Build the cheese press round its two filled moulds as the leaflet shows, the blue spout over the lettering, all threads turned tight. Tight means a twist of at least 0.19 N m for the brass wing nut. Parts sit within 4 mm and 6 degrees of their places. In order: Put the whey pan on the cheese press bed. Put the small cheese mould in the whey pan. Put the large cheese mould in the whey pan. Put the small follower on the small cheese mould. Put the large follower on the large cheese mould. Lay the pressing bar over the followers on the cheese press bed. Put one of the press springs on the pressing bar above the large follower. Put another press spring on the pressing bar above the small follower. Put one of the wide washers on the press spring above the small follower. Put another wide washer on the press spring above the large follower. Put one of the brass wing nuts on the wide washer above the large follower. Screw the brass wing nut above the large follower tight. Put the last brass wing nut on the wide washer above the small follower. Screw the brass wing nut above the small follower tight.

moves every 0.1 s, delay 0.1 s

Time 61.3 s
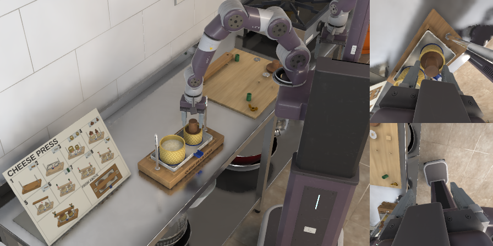C540 R652767676500600500596500473094e679662633 L511804617500600500598500482056e546686624

L512444508
L523445517
L534455526
L543470533500499499500
L548483537
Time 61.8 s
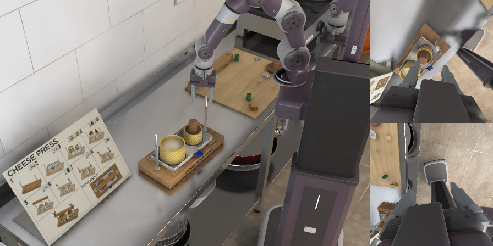C540 R652767676500600500596500473094e679662633 L525780628499600499598501482056e567667631

L551493540
L550500541501499499500
L549504544
L546507546501499499500
L544509548
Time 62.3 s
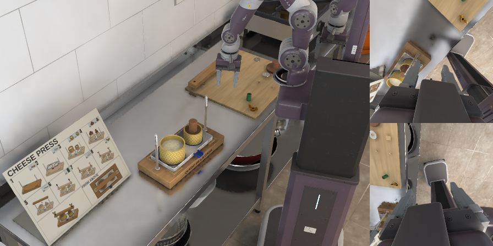C540 R652767676500600500596500473094e679662633 L550780651499600499599501484056e583662640

L542511549501499499500
L540513550
L538514551
L536515552501499499500
L535516553
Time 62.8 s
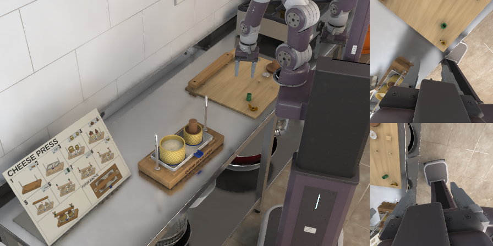C540 R652767676500600500596500473094e679662633 L567786675499600498599501485056e586664652

L534517553
L534518553502499498500
L533518554
L533518554502499499500
L533517553
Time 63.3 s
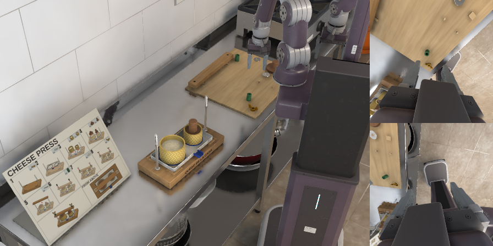C540 R652767677500600500596500473094e679662633 L586797707499600498599501488056e594677679

L533517552
L532517552501499499500
L532518552
L533518553
L532517552502499500500
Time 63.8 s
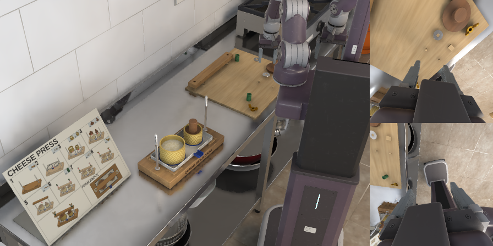C540 R652767677500600500596500473094e679662633 L600806733499600498599501489056e602689693

L532517552
L530517549
L524513539501500499500
L517509527
L510505515
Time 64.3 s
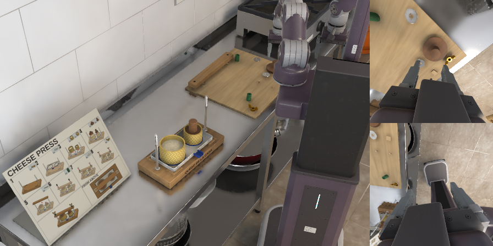C540 R652767677500600500596500473094e679662633 L615815759499600498600501490056e611711707

L506502507
hold
L502500500501499500500
hold
hold
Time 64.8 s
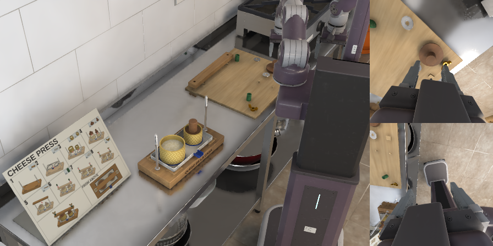C540 R652767677500600500596500473094e679662633 L616816761499600499600501491056e612714708

hold
hold
L500498499
L500498498
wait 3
L499511499
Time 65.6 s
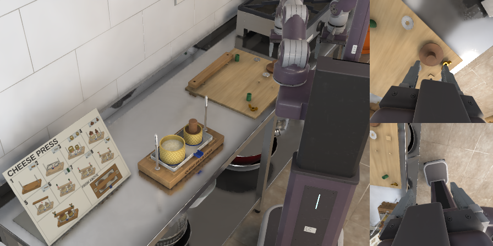C540 R652767677500600500596500473094e679662633 L616816761499600500600501491056e612713708

L499524499
L499530499
L500528500
L500520499
L500510499
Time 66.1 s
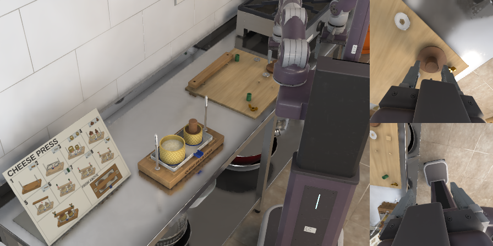C540 R652767677500600500596500473094e679662633 L616829761499600499600500491056e612725710

L500503499
L501500498
hold
L501499499500500500460
L500499499500500500460
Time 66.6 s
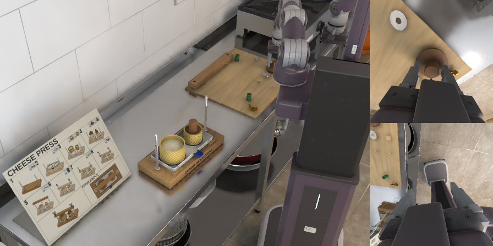C540 R652767677500600500596500473094e679662633 L616831761499600500600500491056e612726710

L500498499500500500460
L500498499500500500490
L501498499500500500490
L501499499500500500490
hold
hold
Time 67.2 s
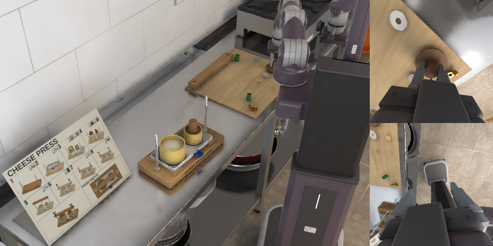C540 R652767677500600500596500473094e679662633 L616831761500600499600500491032e612726710

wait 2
L499483497
L495468494
L482462482
L468464469
L458471462500499500500
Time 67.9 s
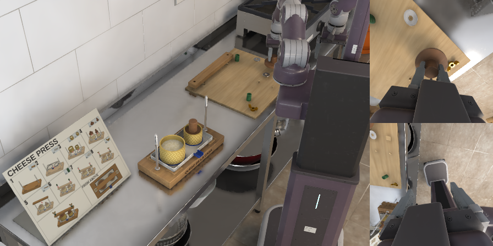C540 R652767677500600499596500473094e679662633 L608817754500600500600500491032e607709706

L454480458
L453486457499499501500
L453488457498499501500
L453489457
L453490456499499501500
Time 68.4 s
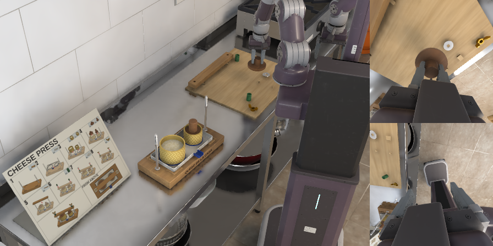C540 R652767677500600499596500473094e679662633 L586810734500600500600500492032e595695697

L452490455
L452489456
L452489456499499500500
L453489456
L453489456499499501500
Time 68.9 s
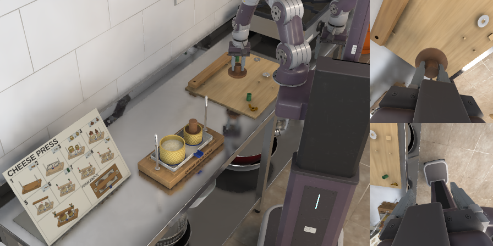C540 R652767677500600499596500473094e679662633 L558804709501600500600499494032e575685681

L453490456
L452490456499499501500
L452489456
L453489455499499501500
L454489454
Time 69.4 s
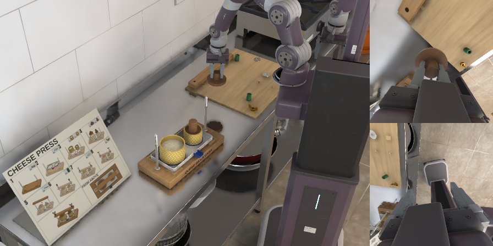C540 R652767677500600499596500473094e679662633 L533799686501600499600499495032e562681665

L456489453499499501500
L458489451
L461489449499499501500
L464489446
L467489444499499501500
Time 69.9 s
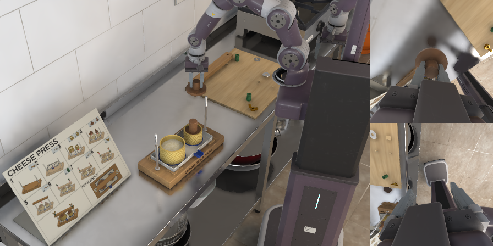C540 R652767677500600500596500473094e679662633 L511794660501600499600499496032e552681649

L471489443
L475489441
L479490439499499500500
L483490437
L486491437
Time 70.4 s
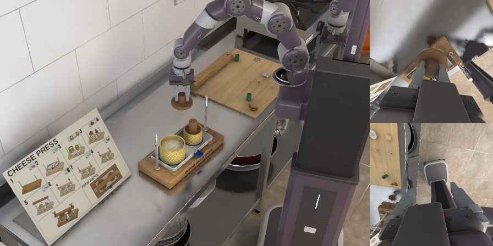C540 R652767676500600500596500473094e679662633 L498789628501600499600499498032e548682631

L487494437499499501500
L488499437
L488509439
L490519445498499500500
L494524464
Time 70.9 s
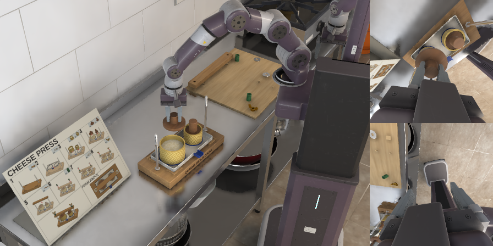C540 R652767676500600500596500473094e679662633 L492790599501600499600499499032e544687617

L498523483
L500516495
L501509499
hold
hold
